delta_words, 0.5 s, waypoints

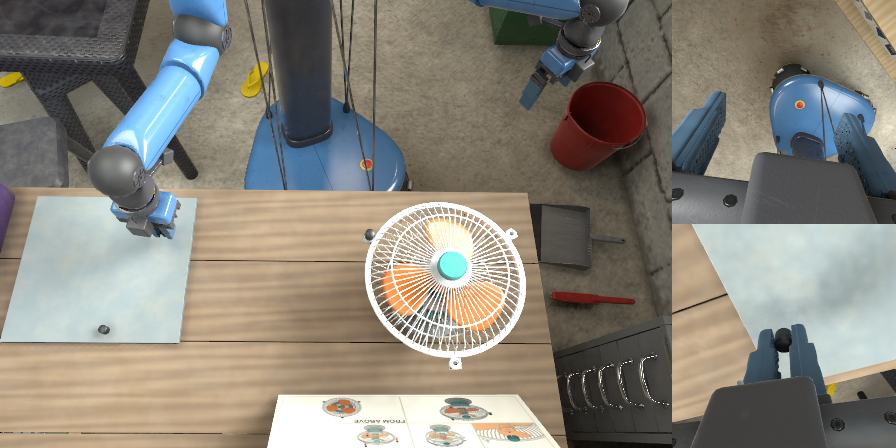R -308 863 345, 0 100 0, -99 0 15, 14. L 439 816 637, 0 100 0, -82 0 -57, 94. Base. Camera 918, 1 92 38, 100 -2 0

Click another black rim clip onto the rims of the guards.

R right 0 tipaway 0 close 14 L right 0 B552495502
